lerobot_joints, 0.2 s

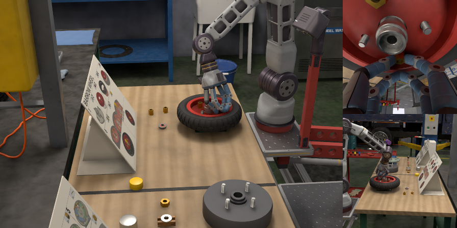R joints -20 0 129 30 62 149, 590 219 90, -25 38 -89, -83 -56 0, 10, tips 18 -13 146, 18 14 146, -18 4 145, -18 -5 145. Torso joints 271. Base. Camera 868 1739 866, -5 -89 -46, -100 6 -1
{"j1.pos": -20.2, "j2.pos": -0.2, "j3.pos": 128.7, "j4.pos": 30.3, "j5.pos": 61.8, "j6.pos": 149.3, "grip.pos": 8, "thumb_x.pos": 17.7, "thumb_y.pos": -12.7, "thumb_z.pos": 145.8, "index_x.pos": 18.4, "index_y.pos": 13.8, "index_z.pos": 146.1, "middle_x.pos": -18.4, "middle_y.pos": 4.1, "middle_z.pos": 145.2, "ring_x.pos": -18.4, "ring_y.pos": -5.3, "ring_z.pos": 145.0, "t1.pos": 270.9, "forward.pos": 0.0, "left.pos": 0.0, "turn_left.pos": 0.0}

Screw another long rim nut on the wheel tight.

{"j1.pos": -19.8, "j2.pos": -2.4, "j3.pos": 131.0, "j4.pos": 32.5, "j5.pos": 58.1, "j6.pos": 156.2, "grip.pos": 0, "thumb_x.pos": 18.5, "thumb_y.pos": 12.6, "thumb_z.pos": 131.2, "index_x.pos": 18.4, "index_y.pos": -24.9, "index_z.pos": 122.3, "middle_x.pos": -18.4, "middle_y.pos": -29.8, "middle_z.pos": 120.3, "ring_x.pos": -18.4, "ring_y.pos": 28.7, "ring_z.pos": 120.9, "t1.pos": 271.0, "forward.pos": 0.0, "left.pos": 0.0, "turn_left.pos": 0.0}
